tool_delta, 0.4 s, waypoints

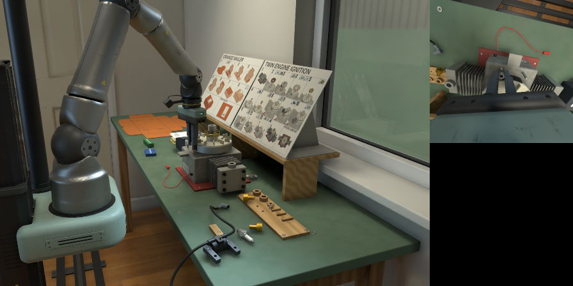R -79 385 1305, 1 100 1, -60 0 80, 13. Base. Camera 539, 0 29 96, 100 0 0

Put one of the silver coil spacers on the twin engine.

R500500512500500500488 B500500500
